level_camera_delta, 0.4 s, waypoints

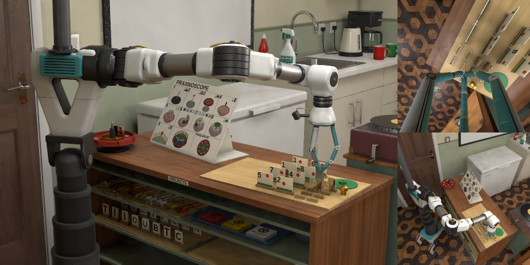R 386 615 1945, 1 100 0, 64 -1 77, 0, tips 0 -8 199, 4 4 199, -4 4 199. Base. Camera 1543, 0 25 97, 100 0 0

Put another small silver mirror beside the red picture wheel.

R432447578499482501505t500513495i487491494m513490494 B500500500
